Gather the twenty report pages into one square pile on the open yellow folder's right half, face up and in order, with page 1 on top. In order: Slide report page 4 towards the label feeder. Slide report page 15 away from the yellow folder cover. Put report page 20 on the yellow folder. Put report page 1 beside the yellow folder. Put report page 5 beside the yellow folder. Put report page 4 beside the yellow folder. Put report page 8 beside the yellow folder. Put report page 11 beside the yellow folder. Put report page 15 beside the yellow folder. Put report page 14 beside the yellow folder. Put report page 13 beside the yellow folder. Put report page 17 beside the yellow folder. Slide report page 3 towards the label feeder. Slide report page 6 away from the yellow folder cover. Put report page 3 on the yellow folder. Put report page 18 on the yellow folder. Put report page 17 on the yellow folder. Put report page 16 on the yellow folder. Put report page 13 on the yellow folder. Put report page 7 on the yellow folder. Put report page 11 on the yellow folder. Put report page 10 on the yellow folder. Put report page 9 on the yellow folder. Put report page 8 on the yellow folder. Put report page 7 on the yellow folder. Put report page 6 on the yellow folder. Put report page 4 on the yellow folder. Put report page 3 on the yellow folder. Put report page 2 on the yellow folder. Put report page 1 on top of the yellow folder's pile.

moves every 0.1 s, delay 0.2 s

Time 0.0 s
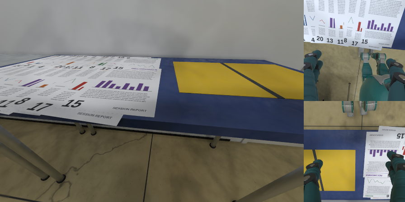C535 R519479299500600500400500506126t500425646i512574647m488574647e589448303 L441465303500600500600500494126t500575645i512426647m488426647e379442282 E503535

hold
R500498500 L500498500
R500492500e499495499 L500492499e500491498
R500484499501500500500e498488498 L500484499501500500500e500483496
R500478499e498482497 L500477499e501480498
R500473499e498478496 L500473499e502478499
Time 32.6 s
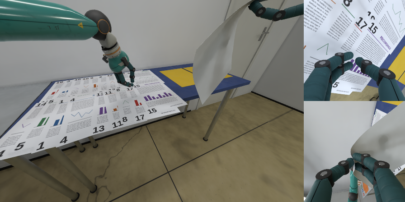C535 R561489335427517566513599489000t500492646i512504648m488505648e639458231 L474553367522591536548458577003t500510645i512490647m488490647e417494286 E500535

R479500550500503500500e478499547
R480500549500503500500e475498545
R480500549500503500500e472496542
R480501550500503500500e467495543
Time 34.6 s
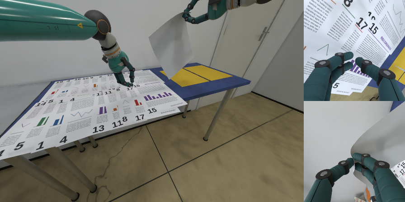C535 R538488393434517573512599487000t500492646i512504648m488505648e602458282 L474553367522591536548458577003t500510645i512490647m488490647e417494286 E500535

hold
hold
hold
hold
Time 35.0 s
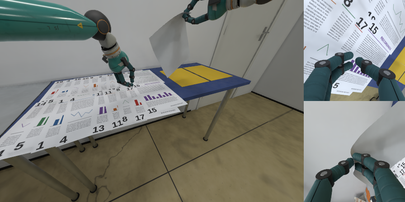C535 R538488393434517573512599487000t500492646i512504648m488505648e602459282 L474553367522591536548458577003t500510645i512490647m488490647e417494286 E500535

hold
hold
hold
hold
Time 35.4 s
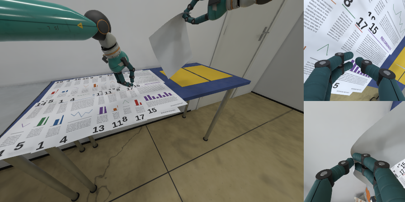C535 R538488393434517573512599487000t500492646i512504648m488505648e602459282 L474553367522591536548458577003t500510645i512490647m488490647e417494286 E500535

B501498501
B503495502
B506492502
B508490503
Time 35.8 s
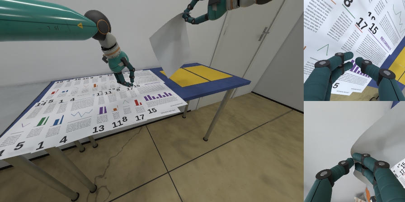C535 R538488393434517573512599487000t500492646i512504648m488505648e602459282 L474553367522591536548458577003t500510645i512490647m488490647e417494286 E500535

B509487504
R500500500 B511483506
B513481506
B515478507
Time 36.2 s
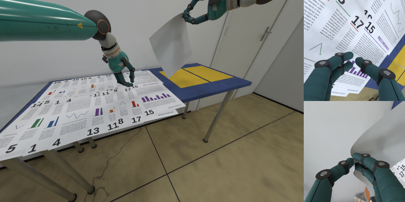C535 R538488393434517573512598487000t500492646i512504648m488505648e601459282 L474553367522591536548458577003t500510645i512490647m488490647e416494285 E500535

B517476508
B518474509
B520471509
B521470509
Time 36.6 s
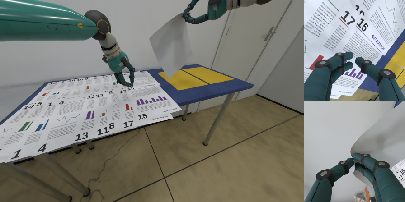C535 R538488393434517573512598487000t500492646i512504648m488505648e601459281 L474553367522591536548458577003t500510645i512490647m488490647e416494285 E500535

B522468510
B523466511
B524465512
B525464512
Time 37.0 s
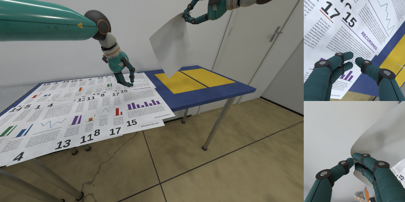C535 R538488393434517573512598487000t500492646i512504648m488505648e600459281 L474553367522591536548458577003t500510645i512490647m488490647e415494285 E500535

B526463512
B527462512
B527461512
B527461512
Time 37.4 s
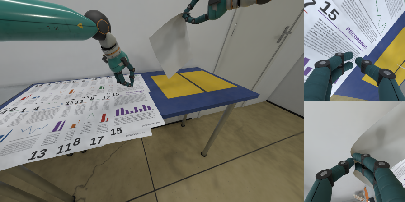C535 R538488393434517573512599487000t500492646i512504648m488505648e600459280 L474553367522591536548458577003t500510645i512490647m488490647e415494285 E500535

B527462512
B526462512
B526462512
B525463512
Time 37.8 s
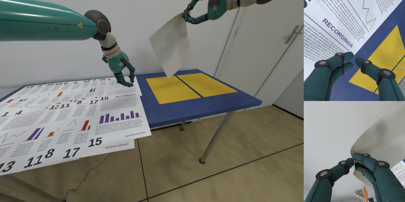C535 R538488393434517573512599487000t500492646i512504648m488505648e600459280 L474553367522591536548458577003t500510645i512490647m488490647e415494285 E500535

B525465512
B524466511
B523467510
B522469510
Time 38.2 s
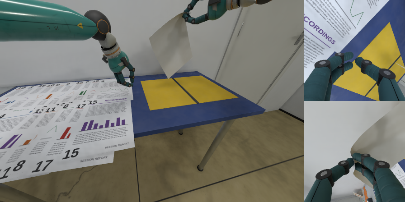C535 R538488393434517573512599487000t500492646i512504648m488505648e600459281 L474553367522591536548458577003t500510645i512490647m488490647e415494285 E500535

B521470510
B519472509
B517474508
B516477507
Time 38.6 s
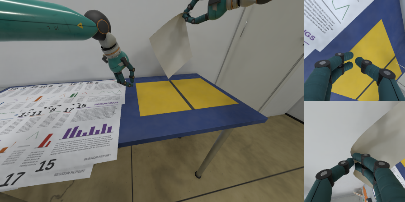C535 R538488393434517573512599487000t500492646i512504648m488505648e600458281 L474553367522591536548458577003t500510645i512490647m488490647e415494285 E500535

B514480507
B512482506
B511484505
B509487504
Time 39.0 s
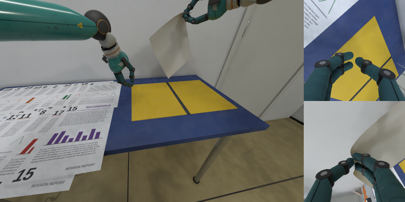C535 R538488393434517573512599487000t500492646i512504648m488505648e601458281 L474553367522591536548458577003t500510645i512490647m488490647e416494285 E500535

B507490503
B504494502
B502497501
hold
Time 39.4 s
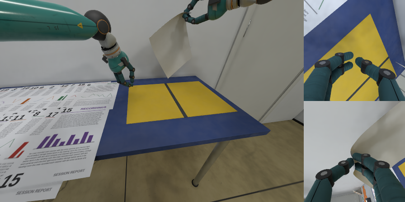C535 R538488393434517573512599487000t500492646i512504648m488505648e601459282 L474553367522591536548458577003t500510645i512490647m488490647e416494285 E500535

hold
hold
hold
hold
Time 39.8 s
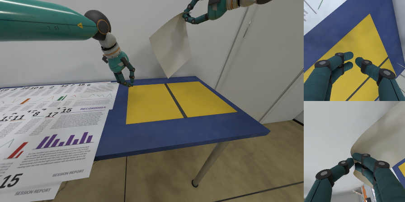C535 R538488393434517573512599487000t500492646i512504648m488505648e602459282 L474553367522591536548458577003t500510645i512490647m488490647e417494286 E500535

R507518492499500499500
R515535484498499498500
R522539479497499498500
R524532476496500497500
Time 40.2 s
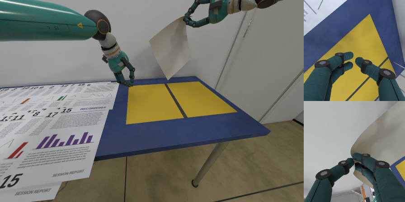C535 R540494391434519573513598486000t500492646i512504648m488505648e604460281 L474553367522591536548458577003t500510645i512490647m488490647e417494286 E500535

R525531472495500495500
R526530471495500495500
R527531472494500495500
R527530472494499495500
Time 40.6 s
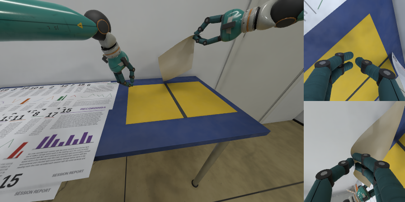C535 R551509379435527571518596480000t500492646i512504648m488505648e613464274 L474553367522591536548458577003t500510645i512490647m488490647e417494286 E500535

R527531472494499495500
R526532473494500495500
R524532475494500495500
R525535476494500494500i500495498
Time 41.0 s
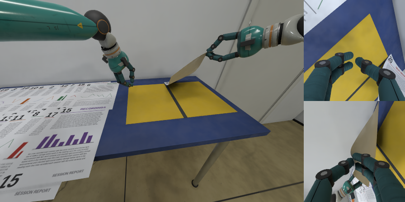C535 R563523367438538568526592472000t500492646i512504647m488505648e621463266 L474553367522591536548458577003t500510645i512490647m488490647e417494286 E500535

R524537477494500494500
R522538478494499495500
R520540481494499494500e499504502
R518541484493500494500e496505505
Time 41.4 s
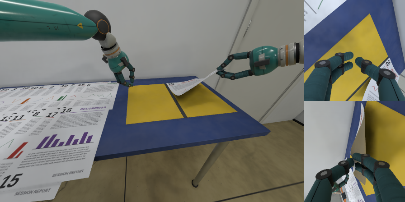C535 R573539356441549564533587464000t500492646i512504647m488505648e625464262 L474553367522591536548458577003t500510645i512490647m488490647e417494286 E500535

R516539486493500494500e496508506
R514537488493500494500e495509506
R512534490494500494500e494510507
R510527493495501495500e494508507
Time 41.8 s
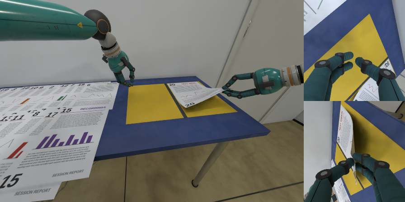C535 R582557349446560558541580455000t500492646i512504647m488505648e624467263 L474553367522591536548458577003t500510645i512490647m488490647e417494286 E500535

R505518495497501497500
R501506498499500499500
hold
hold
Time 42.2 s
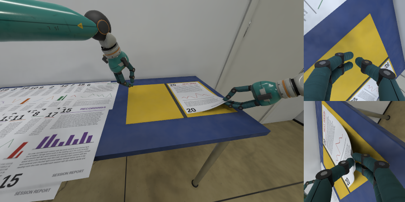C535 R585567346450567555545575451000t500492646i512504647m488505648e622471265 L474553367522591536548458577003t500510645i512490647m488490647e417494286 E500535

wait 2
R500499500
hold
R501499500
hold
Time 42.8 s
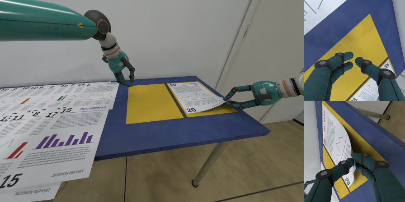C535 R585566346450567555545574451000t500492646i512504647m488505648e622470265 L474553367522591536548458577003t500510645i512490647m488490647e417494286 E500535

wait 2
R502502498
R503503496t500506498
R503502497t500503499i500499499m500498499
Rt500497499i500505499m500505499
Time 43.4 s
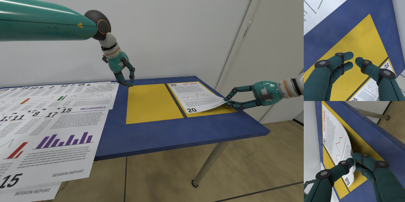C535 R586567345450567555545574451000t500492646i512504647m488505648e622470265 L474553367522591536548458577003t500510645i512490647m488490647e417494286 E500535

R500500499t500493499i500510499m500509499
Rt500492499i500510499m500509499
hold
Rt500498500i500503500m500503500
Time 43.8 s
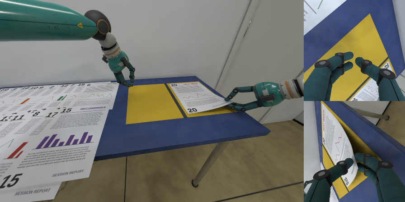C535 R586567345450567555545574451005t500488646i512510646m488510647e623471264 L474553367522591536548458577003t500510645i512490647m488490647e417494286 E500535

hold
R502500498
R512498487
R522496475501500501500t500498500i500502500m500502500
R526489472503499503500
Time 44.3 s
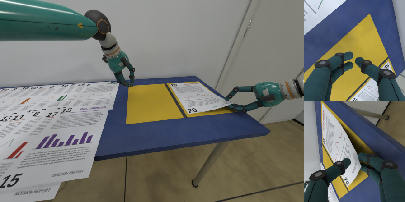C535 R587567344450567555545574451013t500484645i512514646m488515647e623470264 L474553367522591536548458577003t500510645i512490647m488490647e417494286 E500535

R525481473505499505500t500498500m500502500
R523475475507499506500
R520474478508498507500
R512483487
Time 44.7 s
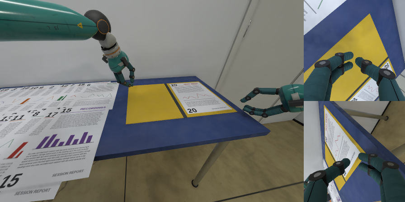C535 R597562333447562557542578454017t500483646i512516646m488516647e631467253 L474553367522591536548458577003t500510645i512490647m488490647e417494286 E500535

hold
hold
hold
hold
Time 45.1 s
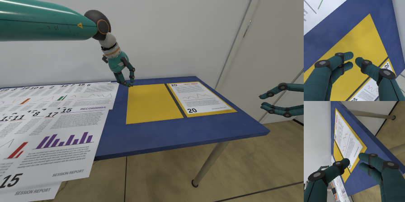C535 R602555327442555561538584460018t500482646i512516646m488517647e635464245 L474553367522591536548458577003t500510645i512490647m488490647e417494286 E500535

B499501500
B498504499
B496507498
B495509498
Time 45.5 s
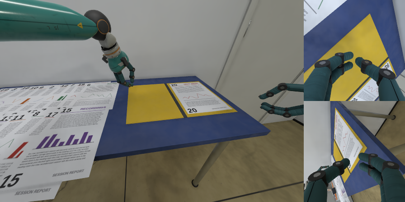C535 R602555327442555560538584460018t500482646i512516646m488517647e635464245 L474553367522591536548458577003t500510645i512490647m488490647e417494286 E500535

B493511497
B491514496
B490516496
R499499499501500500500 B489519496
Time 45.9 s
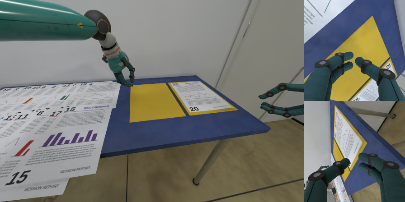C535 R602555327442555560538584460018t500482646i512516646m488517647e635464245 L474553367522591536548458577003t500510645i512490647m488490647e417494286 E500535

B488521495
R500500500500500500500 B486523494
B485525494
B484527493
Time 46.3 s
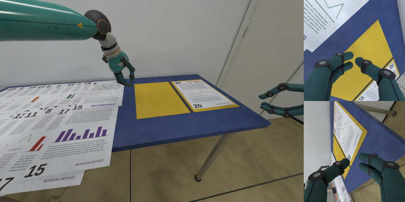C535 R602555327442554561538584461018t500482646i512516646m488517647e636464246 L474553367522591536548458577003t500510645i512490647m488490647e418494286 E500535

B483529493
B482531492
B481532492
B480533492
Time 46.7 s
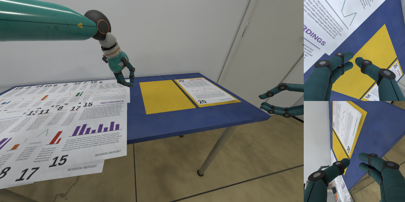C535 R602555327442554561538584461018t500482646i512516646m488517647e636464246 L474553367522591536548458577003t500510645i512490647m488490647e418494287 E500535

B479535491
B478536491
B478537491
B478537491
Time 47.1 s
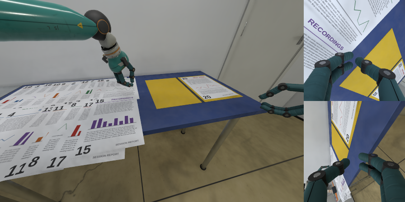C535 R602555327442554561538584461018t500482646i512516646m488517647e637464247 L474553367522591536548458577003t500510645i512490647m488490647e418494287 E500535

B478538490
B477539490
B477539490
B476540490
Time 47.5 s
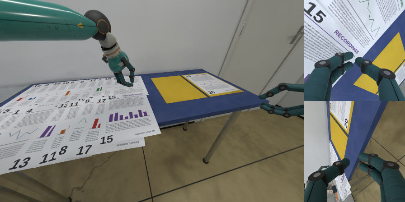C535 R602555327442554561538584461018t500482646i512516646m488517647e637464247 L474553367522591536548458577003t500510645i512490647m488490647e418494287 E500535

B477539490
B477539491
B477539491
B477538490
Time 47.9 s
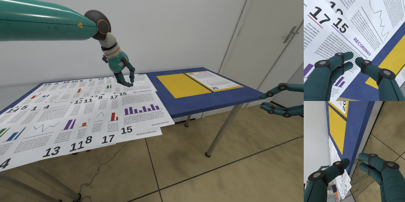C535 R602555327442554561538584461018t500482646i512516646m488517647e637464247 L474553367522591536548458577003t500510645i512490647m488490647e419494287 E500535

B478537490
B478537491
B479535492
R500500500 B480534492
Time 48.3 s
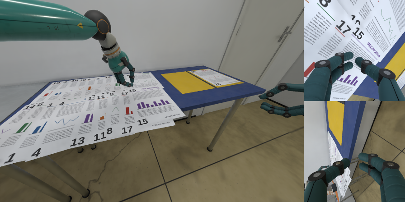C535 R602555327442554561538584461018t500482646i512516646m488517647e637464247 L474553367522591536548458577003t500510645i512490647m488490647e419494287 E500535

B481533492
B481532492
B482529492
B483528493
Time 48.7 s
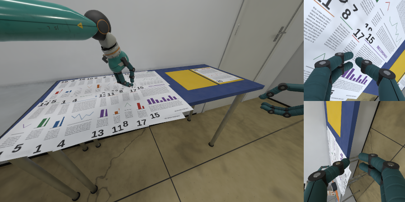C535 R602555327442554561538584461018t500482646i512516646m488517647e637464246 L474553367522591536548458577003t500510645i512490647m488490647e418494287 E500535

B485526494
B486524494
B487522494
B488520495
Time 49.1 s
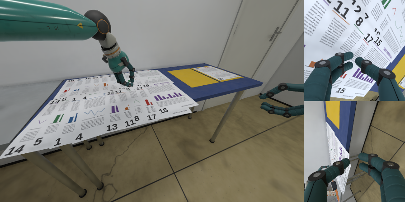C535 R602554327442554561538584461018t500482646i512516646m488517647e636464246 L474553367522591536548458577003t500510645i512490647m488490647e418494287 E500535

B490517496
B491515496
B492512497
B494510498
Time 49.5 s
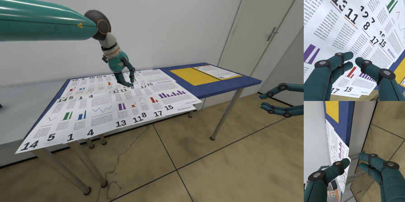C535 R602554327442554561538584461018t500482646i512516646m488517647e636464245 L474553367522591536548458577003t500510645i512490647m488490647e418494286 E500535

B496507498
B497505498
hold
hold
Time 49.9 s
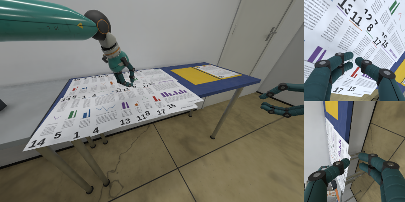C535 R602554327442554561538584461018t500482646i512516646m488517647e635464245 L474553367522591536548458577003t500510645i512490647m488490647e417494286 E500535

hold
hold
hold
R479508496501498501500
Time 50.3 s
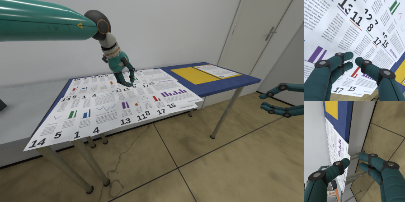C535 R602555327442554561538584461018t500482646i512516646m488517647e635464245 L474553367522591536548458577003t500510645i512490647m488490647e417494286 E500535

R459517491503497503500
R452520490503497504500
R453520490503496504500
R452520490503496503500
